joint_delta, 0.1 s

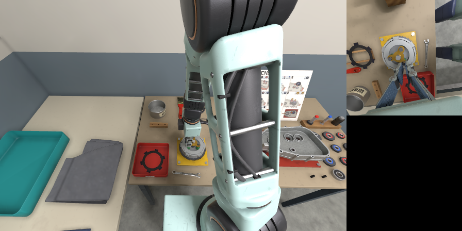R joints -32 24 -21 136 23 23 76, 352 74 122, 0 0 -100, -99 -10 0, 9. Torso joints 401. Base. Camera -3 136 753, 63 1 -77, 2 -100 0

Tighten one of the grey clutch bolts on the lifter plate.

R445513437496568514691497
